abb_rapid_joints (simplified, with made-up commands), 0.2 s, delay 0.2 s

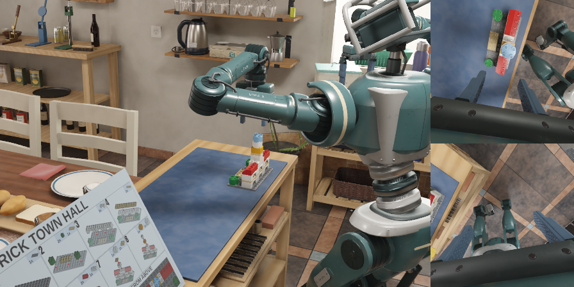R joints 131 43 -94 116 -52 98 -104, 323 -141 317, 0 0 -100, 0 -100 0, 110. L joints 119 71 -96 130 -69 100 10, 317 269 224, 0 -1 -100, -77 -64 0, 59. Torso joints 380. Base. Camera -1013 1104 722, 83 -44 -35, -46 -89 2
T_ROB_R: MoveAbsJ [130.9,42.5,-93.8,116.4,-52.2,97.8,-104.5], v10, fine, tool0;
T_ROB_R: g_MoveTo 110.0;
T_ROB_L: MoveAbsJ [119.2,71.2,-96.0,129.9,-68.6,99.9,10.2], v10, fine, tool0;
T_ROB_L: g_MoveTo 59.2;
Set_torso [379.9];
Set_base [0.0,0.0,0.0];

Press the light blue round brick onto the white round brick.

T_ROB_L: MoveAbsJ [122.2,76.9,-93.2,130.3,-65.4,106.3,6.6], v150, fine, tool0;
T_ROB_L: g_MoveTo 59.6;
Set_base [0.1,0.0,0.0];
